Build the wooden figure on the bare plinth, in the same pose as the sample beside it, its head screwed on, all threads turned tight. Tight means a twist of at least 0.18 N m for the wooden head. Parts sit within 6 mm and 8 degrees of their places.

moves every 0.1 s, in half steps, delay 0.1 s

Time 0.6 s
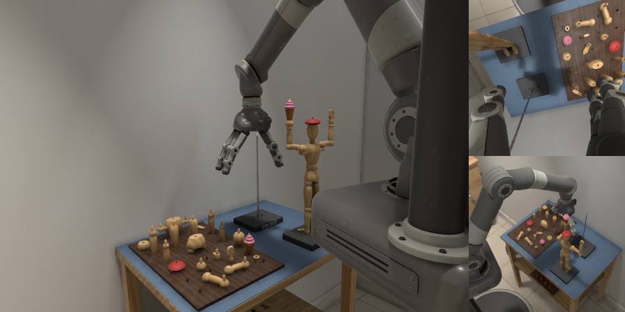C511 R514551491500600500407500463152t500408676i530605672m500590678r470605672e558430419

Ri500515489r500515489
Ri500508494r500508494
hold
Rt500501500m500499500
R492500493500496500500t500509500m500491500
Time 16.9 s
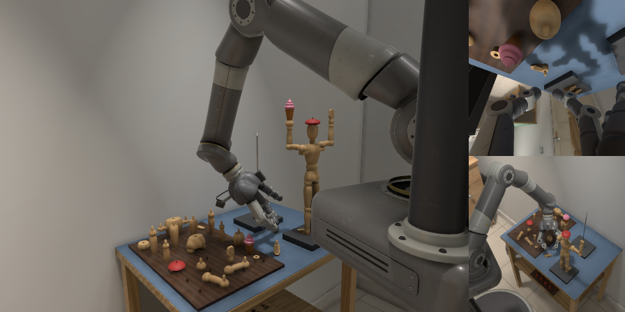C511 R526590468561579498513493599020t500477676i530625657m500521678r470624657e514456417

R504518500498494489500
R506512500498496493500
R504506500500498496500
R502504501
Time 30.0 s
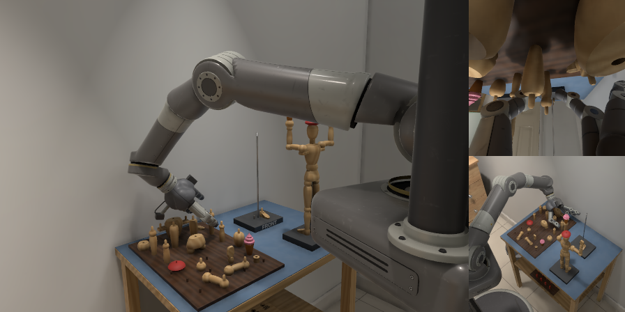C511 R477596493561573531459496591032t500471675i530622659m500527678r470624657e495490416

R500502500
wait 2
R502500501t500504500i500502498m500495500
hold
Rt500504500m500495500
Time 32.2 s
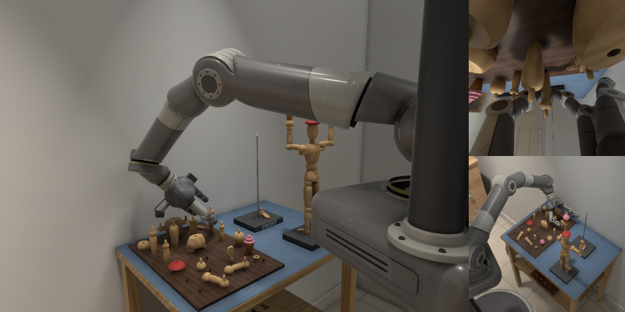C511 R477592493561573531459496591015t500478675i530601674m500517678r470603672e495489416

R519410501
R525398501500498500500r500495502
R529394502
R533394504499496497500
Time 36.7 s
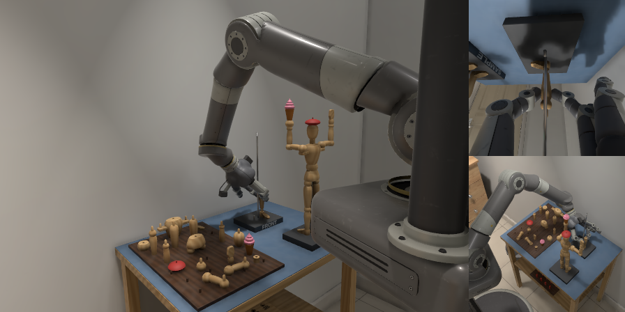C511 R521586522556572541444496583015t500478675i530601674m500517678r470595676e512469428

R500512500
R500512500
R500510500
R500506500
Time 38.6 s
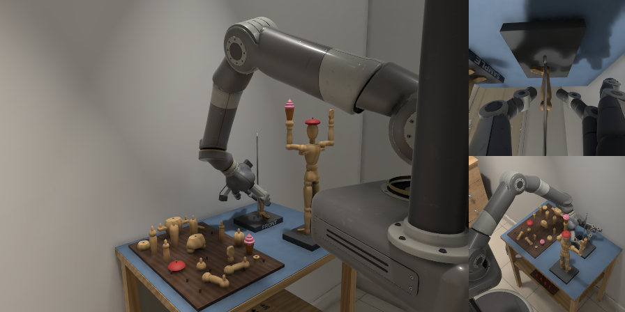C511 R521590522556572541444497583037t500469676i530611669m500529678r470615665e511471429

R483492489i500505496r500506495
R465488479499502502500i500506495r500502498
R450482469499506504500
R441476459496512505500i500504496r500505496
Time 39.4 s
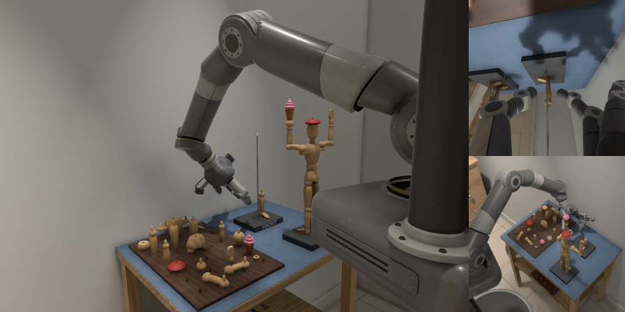C511 R502583509555578531455496589037t500469676i530621660m500529678r470625657e509469423

R422478446494528517500
R425480445496528516500
R427484443496526516500i500503497
R430490447497522514500
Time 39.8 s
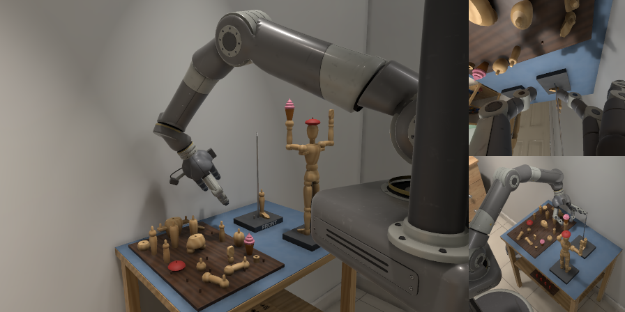C511 R485578497550585518475495597037t500469676i530620661m500529678r470625657e507469421

R440498450496518511500i500503497
R448510455497516509500i500503497
R457518467499512508500i500503497
R465522479500508506500i500503497
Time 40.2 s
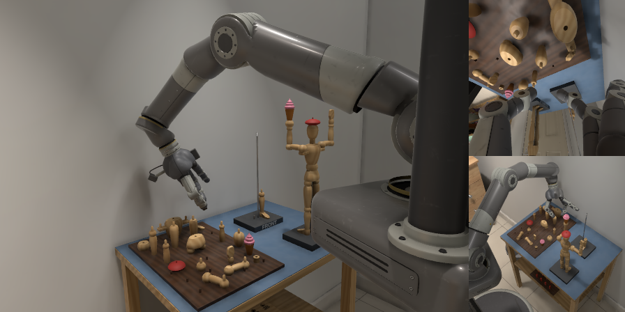C511 R471577486544589509490495599037t500469676i530618663m500529678r470625657e504471419

R473520492
R484516498499502502500
R491508501499502502500
R497502501
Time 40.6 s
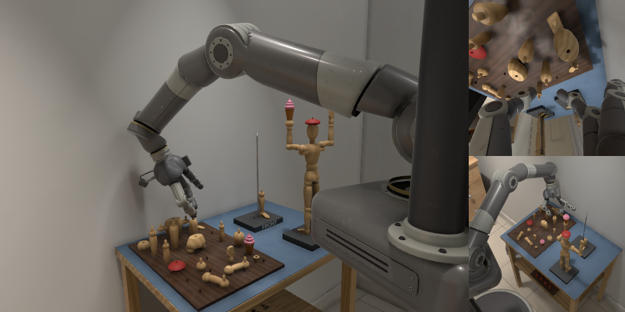C511 R465582483542590507494495600037t500469676i530616665m500529678r470625657e502476419

hold
Ri500506495
hold
hold
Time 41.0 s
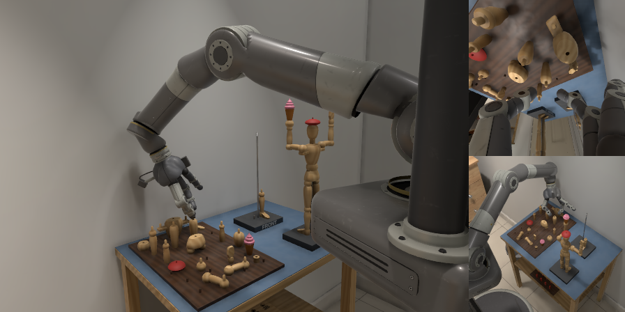C511 R465582483542591507494495600037t500469676i530617664m500529678r470625657e502476419

R500510500i500505496
R500522500i500505496
R502532501i500505496
R501536503i500504496
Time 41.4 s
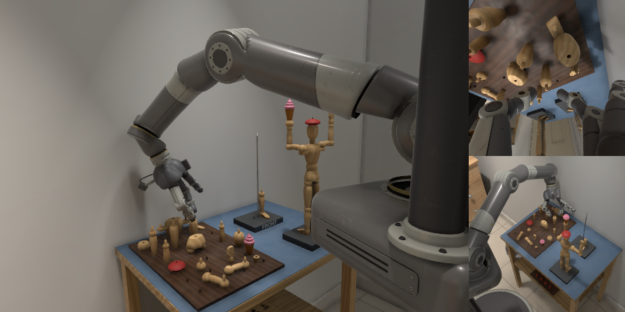C511 R464585483542591507494495600037t500469676i530621660m500529678r470625657e502478420

R502536501
R500530500
R500522500
R500514500
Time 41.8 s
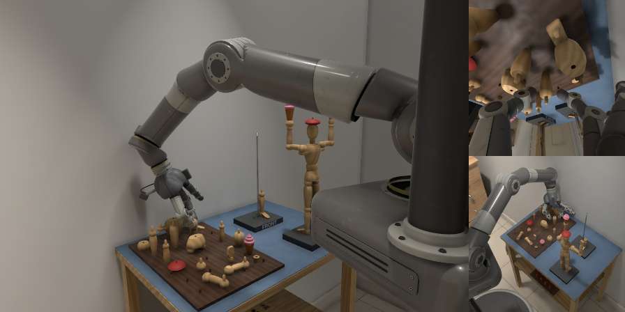C511 R465592483542590507494495600037t500469676i530624657m500529678r470625657e500482421

R500508500
hold
hold
R500500500
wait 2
Rt500504500m500495500
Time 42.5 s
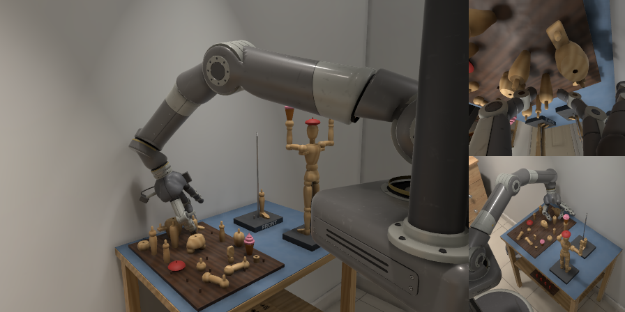C511 R465594483542591507494495600037t500469676i530624657m500529678r470625657e500483421

hold
Rt500504500m500495500
Rt500504500m500495500
Rt500504500m500495500
Rt500504500m500495500
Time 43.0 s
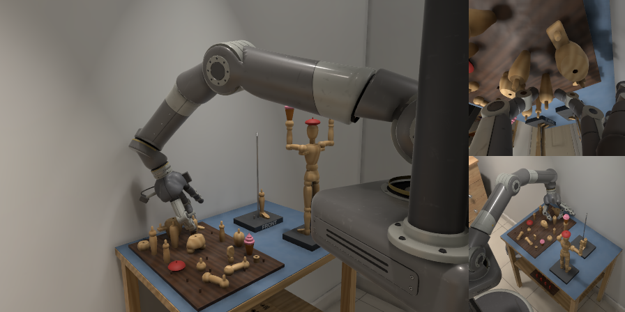C511 R465594483542591507494495600028t500473675i530624657m500524678r470625657e500483421

Rt500504500m500495500
Rt500501500m500497499
Rt500505498i500496504m500490496r500496503
Rt500509497i500493506m500484494r500493506
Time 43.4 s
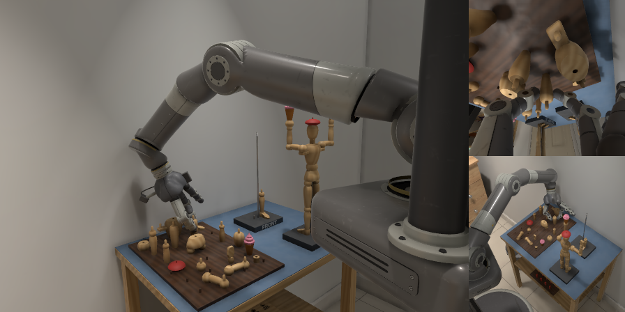C511 R465594483542591507494495600023t500475676i530624657m500521678r470625657e500483421

Rt500511496m500483493r500493506
Rt500511496i500492506m500483494r500492506
Rt500512496i500492506r500492506
Ri500492506r500492506
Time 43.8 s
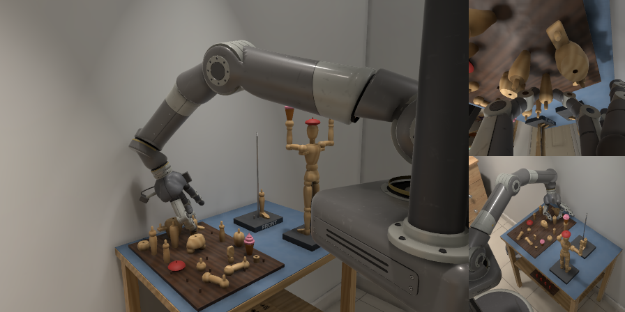C511 R465594483542591507494495600020t500476675i530616664m500519677r470616664e500483421

Ri500492505r500492505
R500490500i500492505r500492505
R500474500i500492505r500492505
R501454498499504504500i500492505r500492505
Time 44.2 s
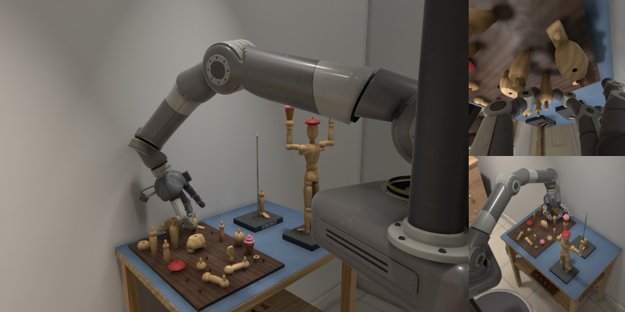C511 R465593483542591507494495600020t500476675i530606670m500519678r470607670e500483421

R501440496499512508500i500493504r500492504
R505436498500520513500
R511438500498528516500
R517444500498532518500i500498501r500496501
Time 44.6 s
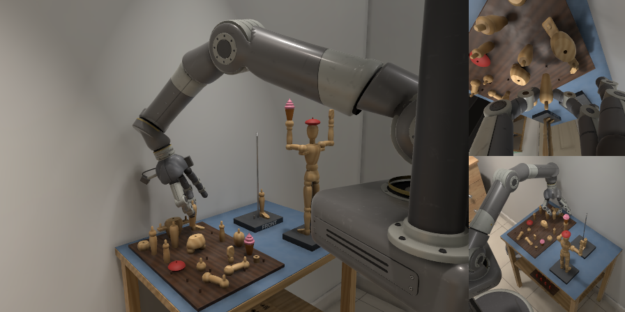C511 R465580482535594502506496600020t500476675i530599675m500519678r470598675e504473420

R523450502499532519500
R526456505502532518500
R530460507503534516500
R531464507503534514500
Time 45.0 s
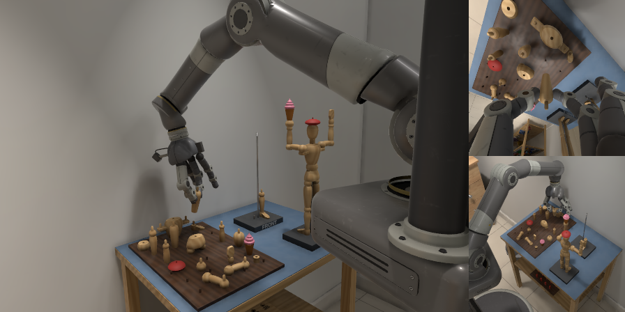C511 R470570483522598496530497595020t500476675i530598675m500519678r470594676e513460421

R531466507502534511500
R531466507503536510500
R531468509503536510500
R529470508505536508500
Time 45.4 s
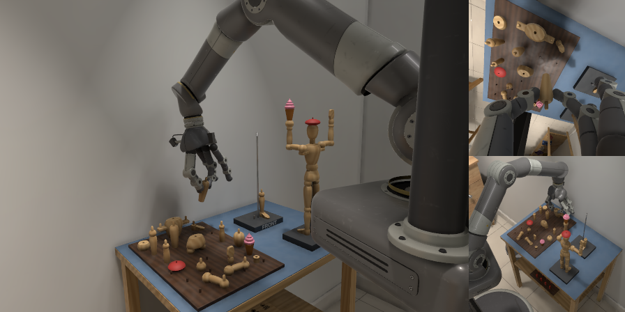C511 R476562484511599494555499583020t500476675i530598675m500519678r470594676e521450419

R528472510504536506500
R528472510504536506500
R529474513503536503500
R529472513503536503500
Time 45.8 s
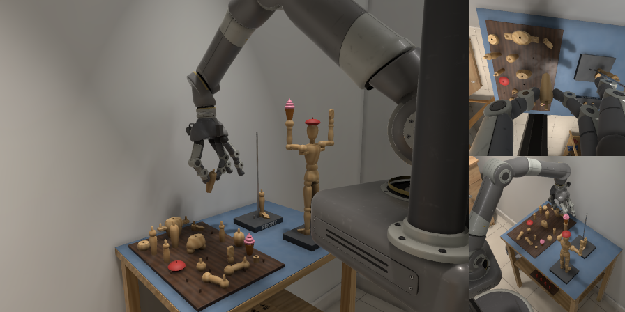C511 R482556487505600495576500565020t500476675i530598675m500519678r470594676e527443416

R527474514502536501500
R524474515502536501500
R524474517502536501500
R524474517500536500500
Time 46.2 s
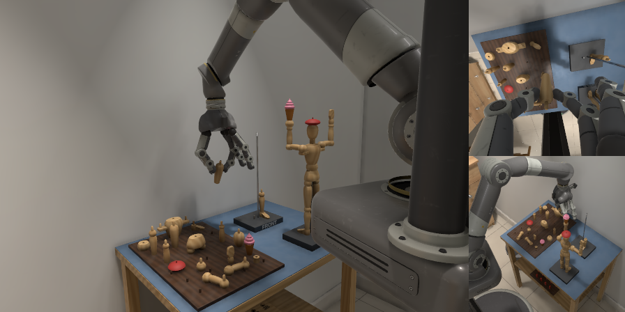C511 R488551490502600496591500541020t500476675i530598675m500519678r470594676e530440414

R523474519500536500500
R520474520500536500500
R520474522500538500500
R519474524500538500500
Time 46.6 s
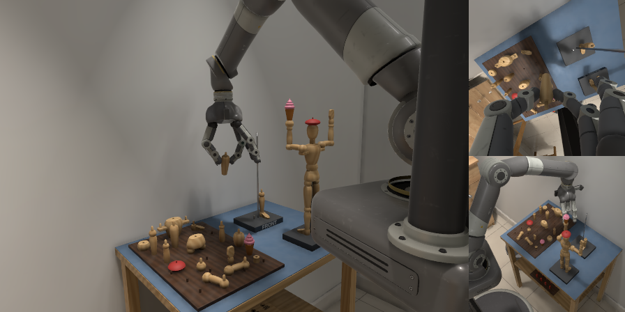C511 R493545494500600495599500514020t500476675i530598675m500519678r470594676e531439414

R519476524498536499500
R516476525498536499500
R516476527496536499500
R513476528496536500500
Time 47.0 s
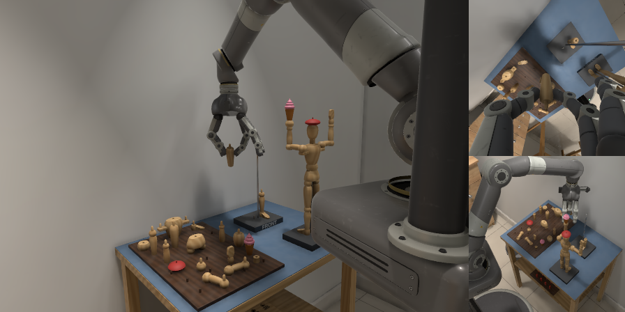C511 R497539500499600494599500485020t500476675i530598675m500519678r470594676e531440416

R512476530496536500500
R512474530495536502500
R512474530493536502500
R514476531492536504500
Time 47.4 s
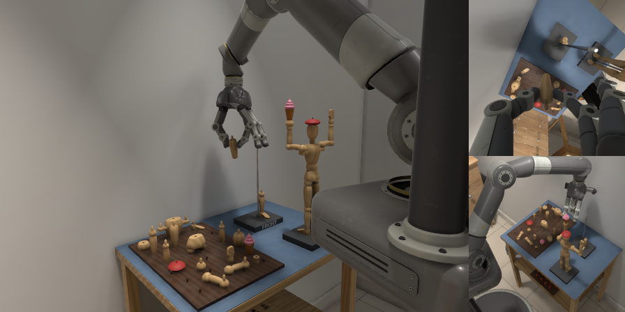C511 R499534506497600491591499459020t500476675i530598675m500519678r470594676e531442420

R514476533492534505500
R515474533489534507500
R515474535489534507500
R515476535490534509500
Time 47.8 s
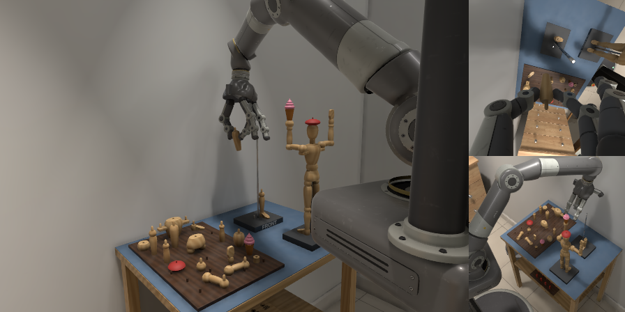C511 R502528513490598485577498436020t500476675i530598675m500519678r470594676e533447427

R517476536490534511500
R522474538489534513500
R526476539488532515500
R532480540489532517500
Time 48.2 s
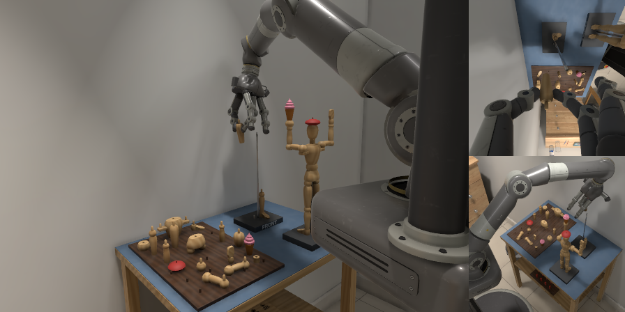C511 R506522521478596481558498418020t500476675i530598675m500519678r470594676e538452436

R541484540489530517500
R557494536493524514500
R574510531497514509500
R580532519
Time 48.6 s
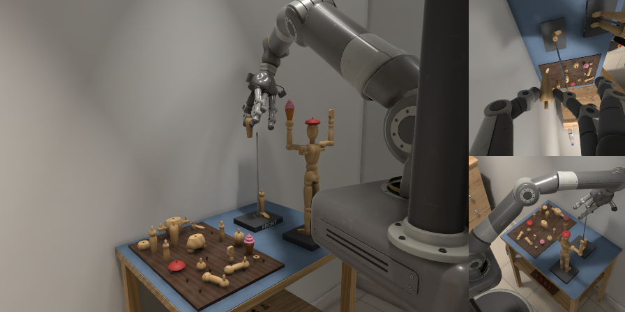C511 R516520530463591481540497409020t500476675i530598675m500519678r470594676e546455443

R576558509499502502500
R559578501
R536592496
R513600494
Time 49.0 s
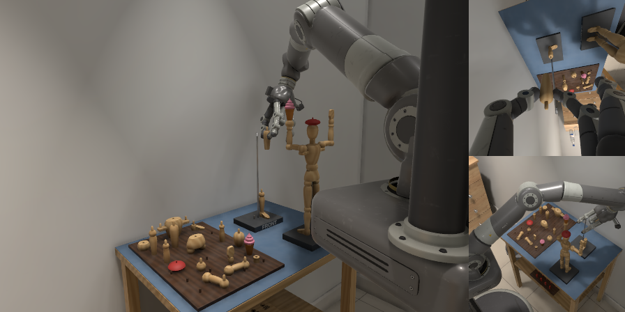C511 R531534531461590481539497408020t500476675i530598675m500519678r470594676e552457447

R496604492
R495598485
R499582478
R497560473
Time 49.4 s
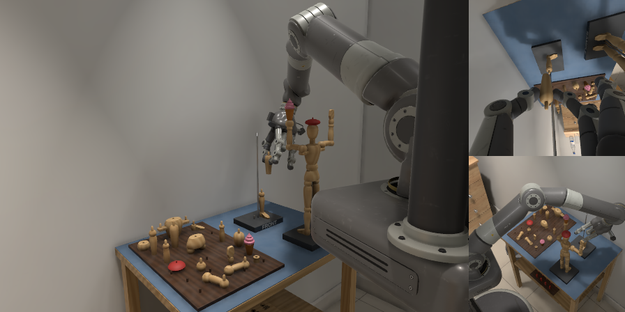C511 R531556529462590481539497408020t500476675i530598676m500519678r470594676e549461449

R484538473
R472520477
R469508486
R474504495
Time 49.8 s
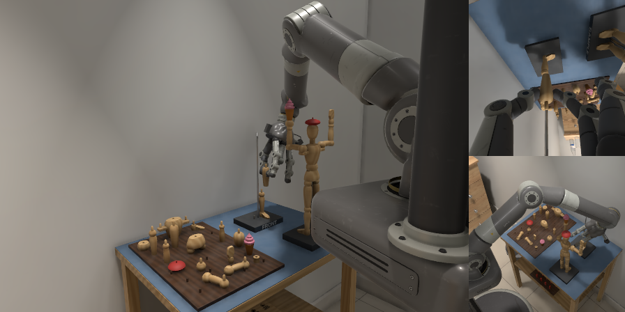C511 R527564523462590481539497408020t500476675i530598676m500519678r470594676e545461447

R485502499
R494500498
hold
hold
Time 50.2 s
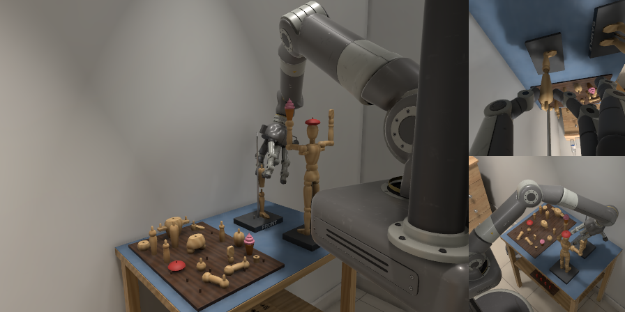C511 R524564523462591481539497408020t500476675i530598676m500519678r470594676e543461446

hold
R499502502
R497506501499500497500
R498508499
R498508499
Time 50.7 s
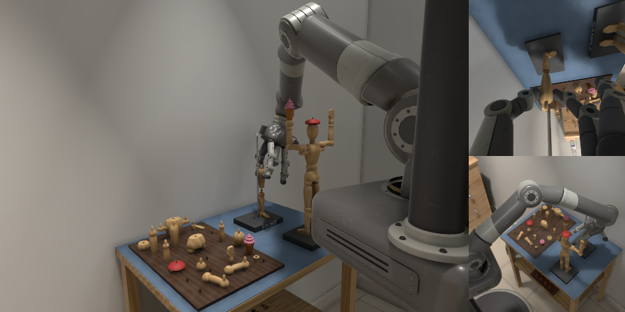C511 R524565523463591481539496408020t500476675i530598676m500519678r470594676e543462446

R500508500
R502508501
R502510501
R500512500
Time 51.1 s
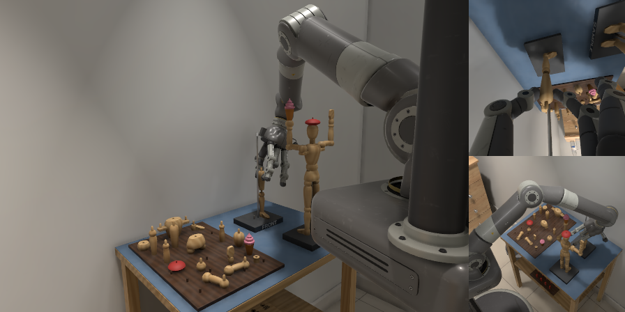C511 R524567523463591481539496408020t500476675i530598676m500519678r470594676e542463447

R500512500
R500510500
R500506500
R500504500
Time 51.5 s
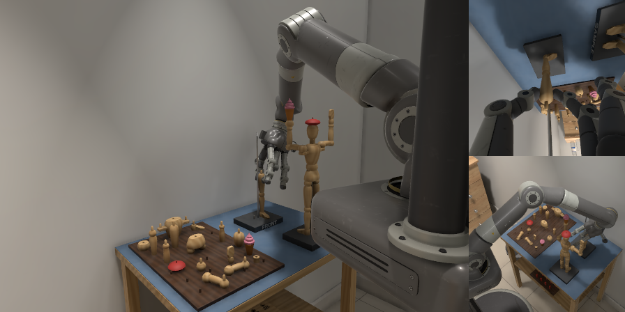C511 R524569523463591481539496408020t500476675i530598676m500519678r470594676e542464448

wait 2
Rt500506498m500492497
Rt500499500m500499500
Rt500498500m500501500
Rt500497500m500502500
Rt500496500m500504500
Rt500493500i500508496m500508500r500509496
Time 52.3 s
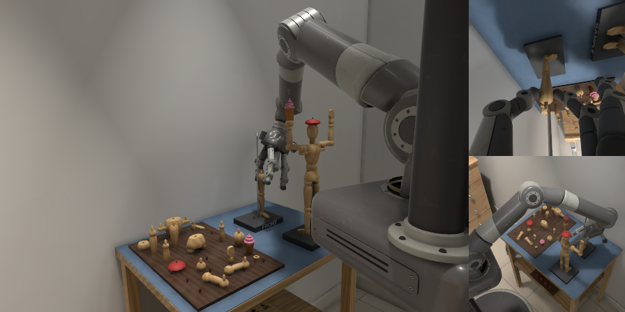C511 R524570523463591481539496408025t500473675i530598676m500522678r470594676e542464448

Rt500495500i500515491r500519490
Rt500497500i500520487r500518490
Ri500517488r500516490
Ri500512490r500513490
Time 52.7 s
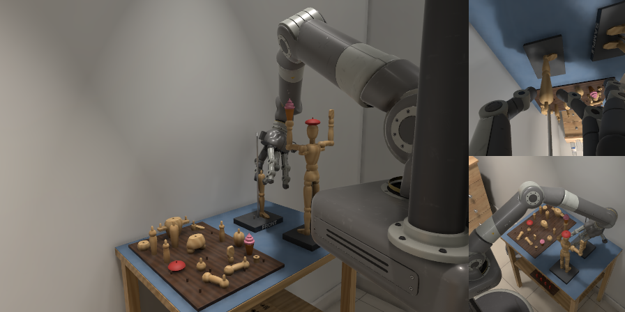C511 R524570523463591481539496408037t500468676i530613666m500529678r470611667e542464448

R498490499i500508493r500511492
R494474498r500508494
R488452493
R481430487r500501499
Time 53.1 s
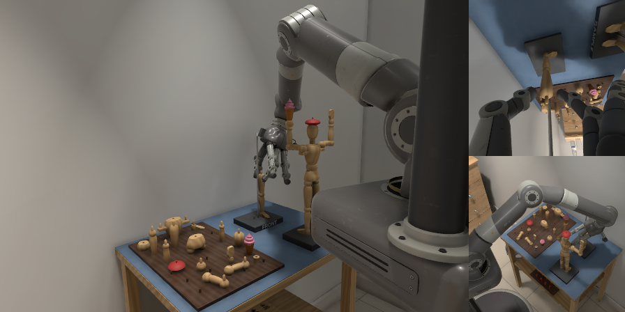C511 R523566523463591481539496408037t500468676i530620661m500529678r470624658e542463447

R473414480498502499500i500505496
R464408472r500501499
R453410466498502499500i500505496r500502498
R443416458i500502498
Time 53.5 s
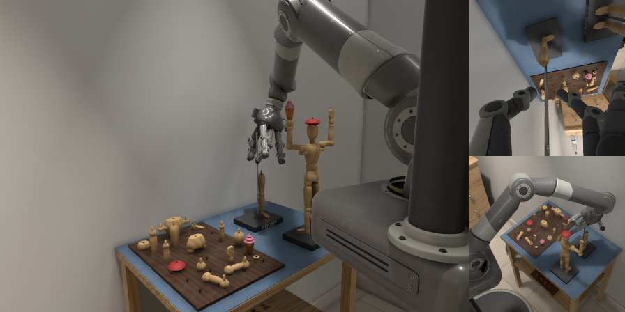C511 R516547518463591481538496407037t500468676i530624658m500529678r470623659e541453439

R433430452498502499500
R423444448r500503497
R416462446497502501500i500502498
R409476445497502501500
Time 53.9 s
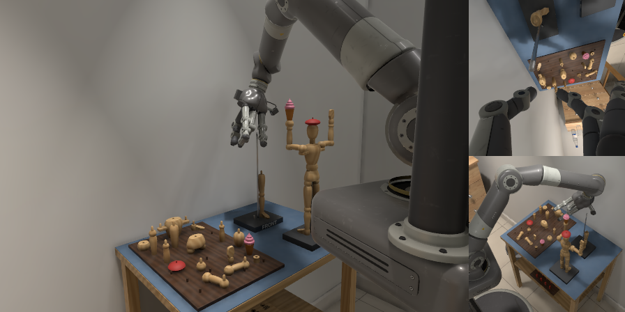C511 R501533507463591481536495407037t500468676i530623659m500529678r470622659e537444427

R407490446498502499500
R404502448498502499500
R403514451
R404524454499502502500
